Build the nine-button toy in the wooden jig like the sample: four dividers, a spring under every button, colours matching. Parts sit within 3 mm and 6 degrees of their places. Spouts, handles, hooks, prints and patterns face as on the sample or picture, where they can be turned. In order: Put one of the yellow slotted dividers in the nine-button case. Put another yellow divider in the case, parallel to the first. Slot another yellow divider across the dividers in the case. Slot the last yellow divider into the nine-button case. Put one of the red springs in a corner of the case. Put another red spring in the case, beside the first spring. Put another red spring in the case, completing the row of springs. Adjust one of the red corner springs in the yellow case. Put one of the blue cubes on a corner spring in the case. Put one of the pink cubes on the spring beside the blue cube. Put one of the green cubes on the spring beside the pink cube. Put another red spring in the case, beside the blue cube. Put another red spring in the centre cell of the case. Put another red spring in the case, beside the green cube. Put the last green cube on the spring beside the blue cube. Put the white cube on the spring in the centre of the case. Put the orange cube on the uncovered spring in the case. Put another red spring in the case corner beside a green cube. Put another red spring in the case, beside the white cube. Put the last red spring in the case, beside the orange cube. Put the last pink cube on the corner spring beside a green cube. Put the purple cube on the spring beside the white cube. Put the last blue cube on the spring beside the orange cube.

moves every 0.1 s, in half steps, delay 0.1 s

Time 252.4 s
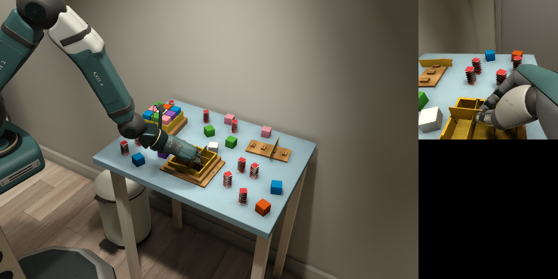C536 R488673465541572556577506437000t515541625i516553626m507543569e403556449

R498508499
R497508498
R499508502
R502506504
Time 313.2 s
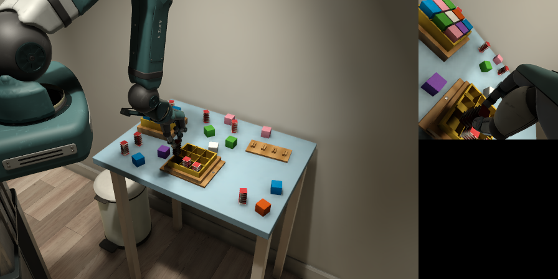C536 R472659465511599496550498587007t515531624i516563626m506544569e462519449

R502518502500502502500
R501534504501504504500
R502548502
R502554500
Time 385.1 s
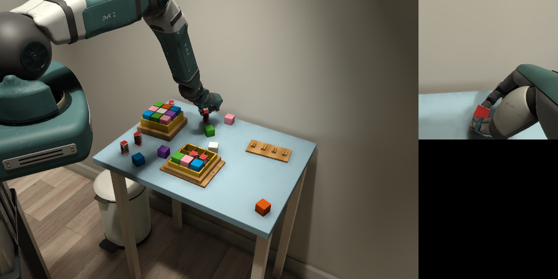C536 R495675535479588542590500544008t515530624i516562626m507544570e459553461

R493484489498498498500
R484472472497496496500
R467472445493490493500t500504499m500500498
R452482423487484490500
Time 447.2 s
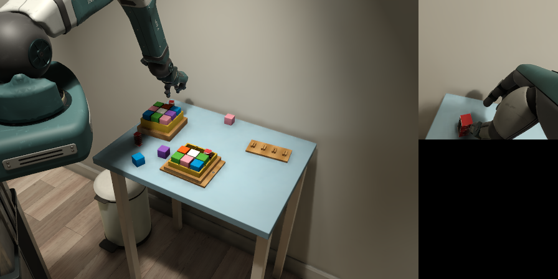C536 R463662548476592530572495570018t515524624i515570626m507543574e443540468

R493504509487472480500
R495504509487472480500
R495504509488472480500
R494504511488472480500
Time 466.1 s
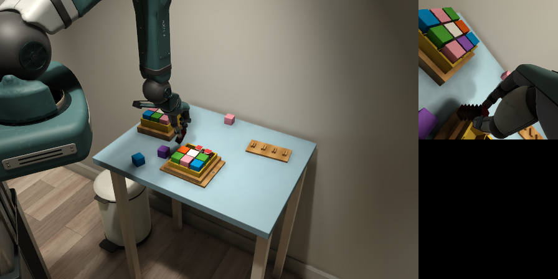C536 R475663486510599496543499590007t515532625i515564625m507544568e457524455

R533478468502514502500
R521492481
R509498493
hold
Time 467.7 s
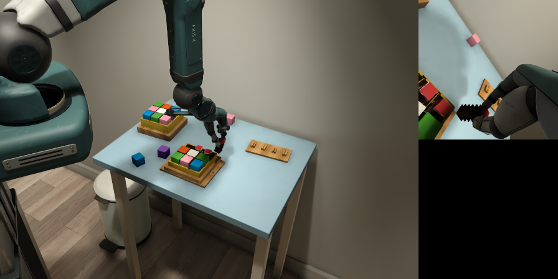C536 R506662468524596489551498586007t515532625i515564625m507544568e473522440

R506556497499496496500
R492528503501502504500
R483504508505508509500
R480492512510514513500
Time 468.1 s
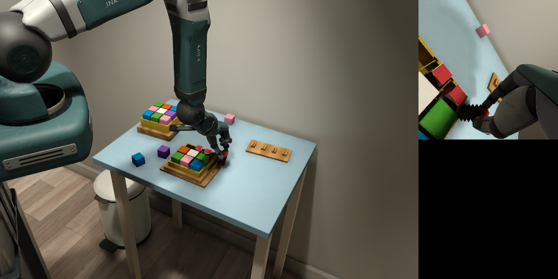C536 R507671468525596488550498586007t515532625i515564625m507544568e477533442

R480494512510518515500
R485498508507512511500
R489498505503506506500
R502486498502504502500
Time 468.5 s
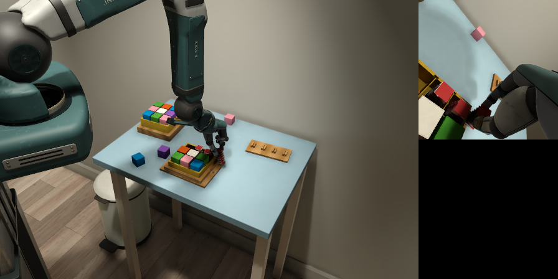C536 R504670470516598492558497581007t514532625i515564625m507544568e475531443

R513468492502506500500
R500446498502502502500
R474432511502496502500
R442442527501490504500
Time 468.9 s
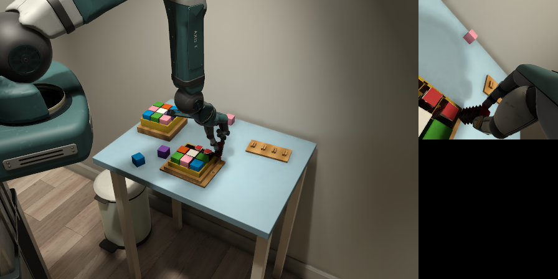C536 R504662470514599493560497580007t515532625i515564625m507544568e474525441

R421464536501486504500
R416486539501482504500
R421500536499484504500
R438512528499488504500
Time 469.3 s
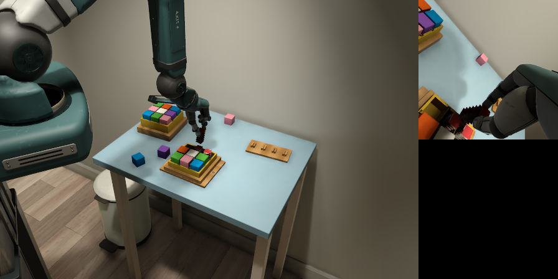C536 R488656477513599495552498586007t515532625i515564625m507544568e464516445

R457520520502492502500
R478516511
R491506505500498500500
hold
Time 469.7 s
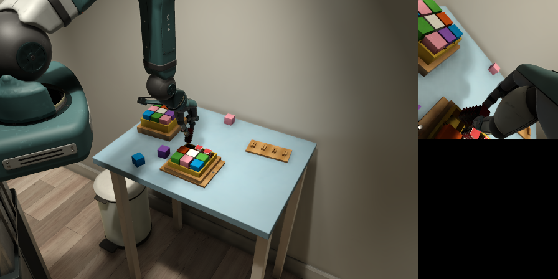C536 R481659480512599496547498588007t515532625i515564625m507544568e460518450

hold
R497516496500496498500
R497536492501494494500t500504499
R499550494i501496500
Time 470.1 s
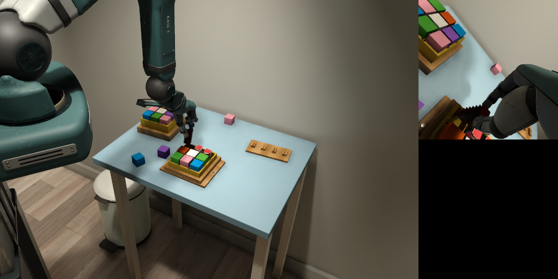C536 R480661480513599496545498589007t515532625i515564625m507544568e460520450

R500554498500498498500i501497500m500500501
R502546500t500503499
R504534503t500502499i500497499
R504518503t500501500i500499500
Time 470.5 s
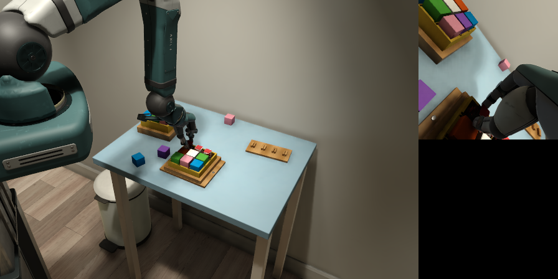C536 R480671479515599496544497590007t515532624i516564626m507544569e463530454

Rt500499500i500501500m500500499
Rt500497500i500503500
Ri500503500
hold
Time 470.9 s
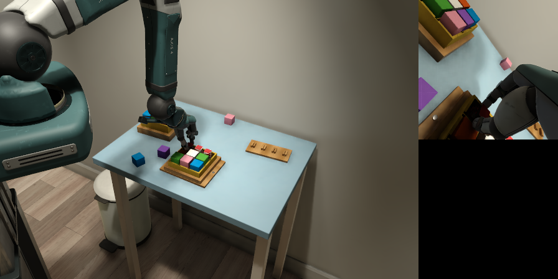C536 R481672480515599496544497590010t515530624i516566626m507544568e463533454

Ri499500500
Ri500499500
R502500502t501499501
hold
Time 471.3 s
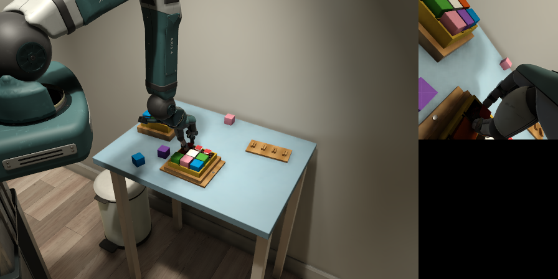C536 R481672480515599496544497590011t514529624i515567626m507544568e463533454

R500500500
Rt500499500
hold
Rt500499499
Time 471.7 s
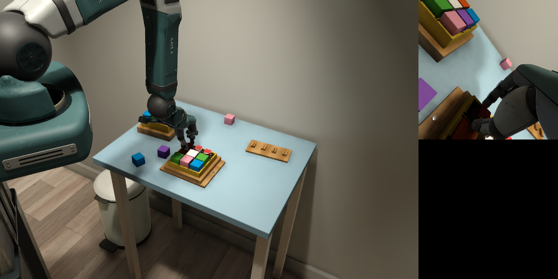C536 R481672480515599496544497590012t515528625i516567626m507544568e463533454

hold
R500496500
R500474500
R503454504t500493500i500506500m500500501
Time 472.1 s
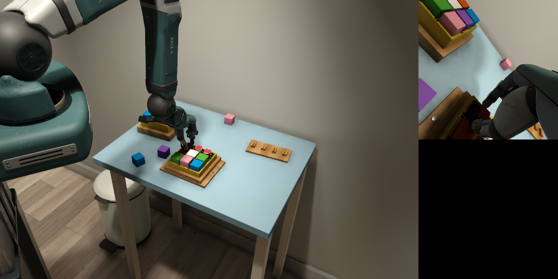C536 R481672480515599496544497590013t515527624i516567626m507544568e463532454

R522458531t500492500i500507500m500500502
R542474560502500500500t500494500
R558492582504502501500m500500505
R561504589504502499500
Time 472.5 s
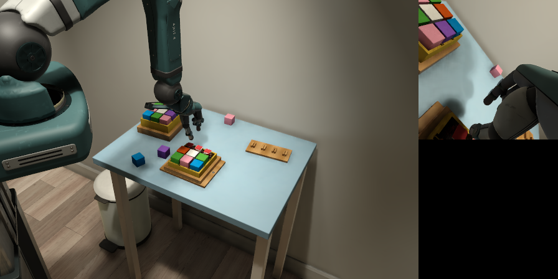C536 R487664488515599497544496590023t515521624i516573626m507544570e462525452

R563508591504500499500
R562508593504500499500
R562508593506502499500
R563510591
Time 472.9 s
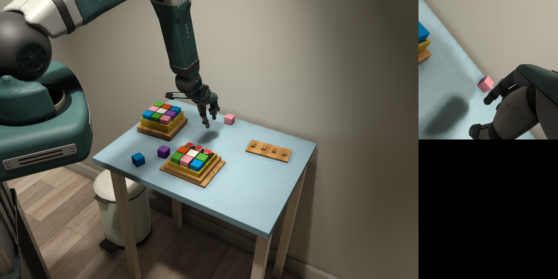C536 R500666508515599499545494589023t515520624i516574626m507543574e463532455

R561510589504502499500
R556508582504502499500
R546506567504500499500
R534504549504500499500
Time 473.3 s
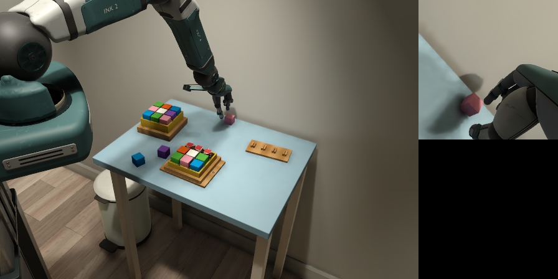C536 R513668526515599502546491588023t515520624i516574626m507544574e464544457

R517502526
hold
hold
R500500500
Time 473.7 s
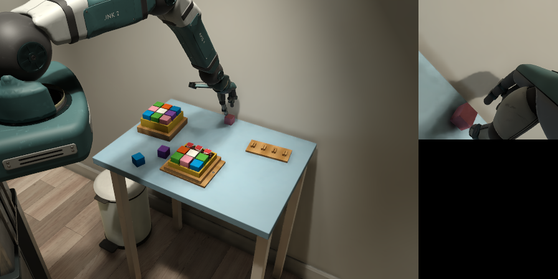C536 R516668531516599503546490588023t515520624i516574626m507544574e465551458

R502502502
R505512507502502500500
R508524513502502502500
R506536513502502502500
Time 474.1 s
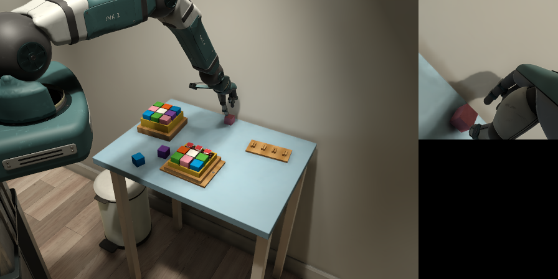C536 R516670532516599503547489588023t515520624i516574626m507544574e465552458

R505540509502502502500
R501534504
R500524500
R500512500
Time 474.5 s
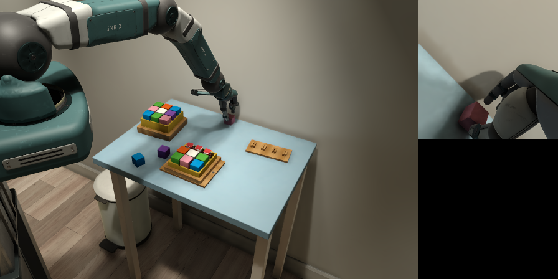C536 R517677534514599504548490587023t515520624i516574626m507544574e465562458

hold
hold
Rt500506500i499493499
hold
hold
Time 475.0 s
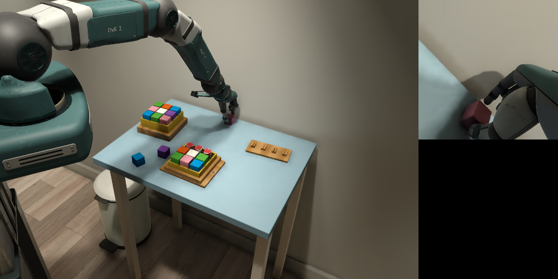C536 R517679534515599504548489587022t515521624i515573626m507544574e464563458

Rt500504500i500495500
Rt500502500i501497500
Rt500503499i501496499m500500498
Rt500505499i501494499m500500497
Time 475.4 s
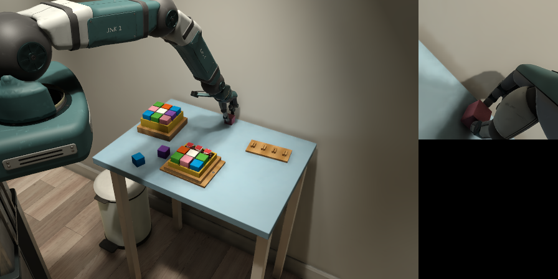C536 R517678534515599504548489587015t515525625i515568626m507544574e464563458

hold
Ri500496499m500500497
Rt501505499m500500497
hold
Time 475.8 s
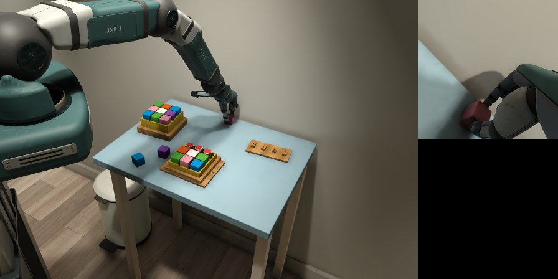C536 R517679534515599504548489587015t515525624i515567626m507544571e464563458

R500498498
R497484490
R493470479500500500500
R484468453498500500500
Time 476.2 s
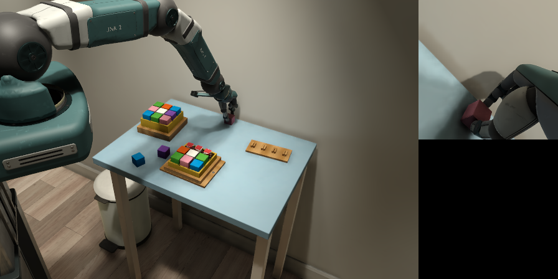C536 R517677533515599504548489587015t515526624i515567625m507544569e465561458

R475472430496500499500
R471474415496500497500
R470476409496502497500
R468476407
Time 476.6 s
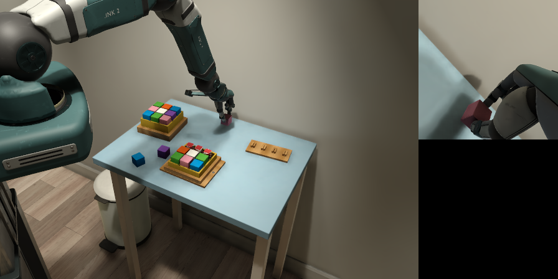C536 R512671520516599502548490587015t515526624i515567625m507544569e466546456

R468476407496502499500
R468478407494502499500
R468478407494502497500
R468478407
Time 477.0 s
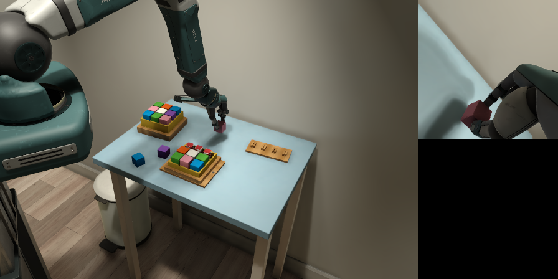C536 R505666501518598500549491587015t515526624i515567625m507544569e467533452

R470478409496504499500
R471484413496504499500
R474490420496504499500
R480500437496502499500
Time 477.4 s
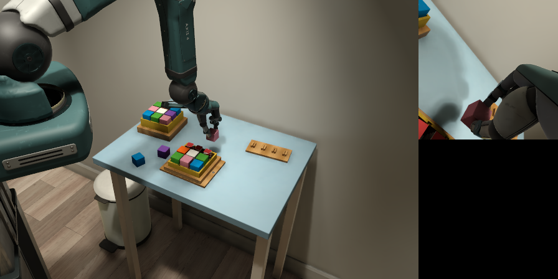C536 R499661482519598497551492586015t515526624i515567625m507544569e468524447

R487510458496502499500
R495510477
hold
hold
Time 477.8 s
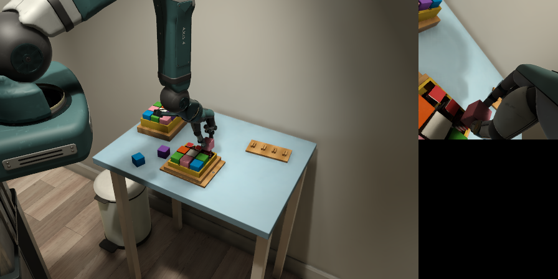C536 R495662472519598495552494585015t515526624i515567625m507544569e470524445

hold
R500508500501498496500t500504499
R498516500501496494500
R498522500501496496500m499500501
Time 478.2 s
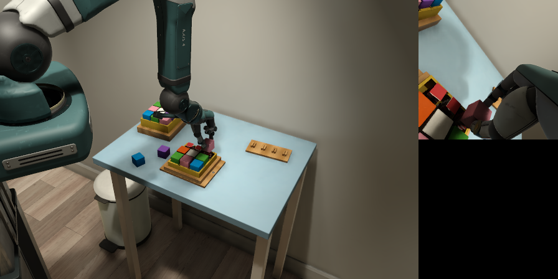C536 R495663472521598496551493586015t515526624i515567625m507544569e470524445

R500524500t500503500i501497500
R500522500
R500518500t499503500m500500501
R502516500
